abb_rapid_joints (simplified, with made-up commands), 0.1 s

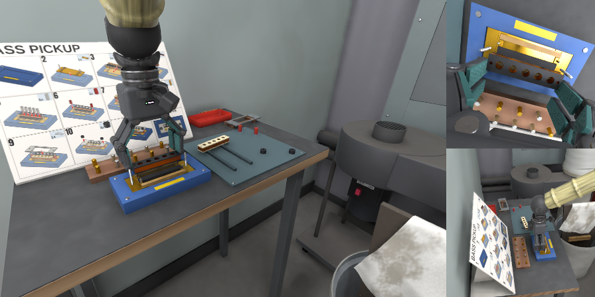R joints 135 -12 -24 88 30 -55 -14, 832 -312 50, 0 -1 -100, 25 97 0, 97. Torso joints 497. Camera 455 -71 274, 55 -71 -44, -79 -62 1
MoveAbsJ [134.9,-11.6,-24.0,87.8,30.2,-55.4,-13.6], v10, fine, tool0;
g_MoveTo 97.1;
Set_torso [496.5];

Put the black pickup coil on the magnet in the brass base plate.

MoveAbsJ [134.6,-11.6,-23.8,88.0,30.3,-55.0,-13.6], v40, fine, tool0;
g_MoveTo 91.3;
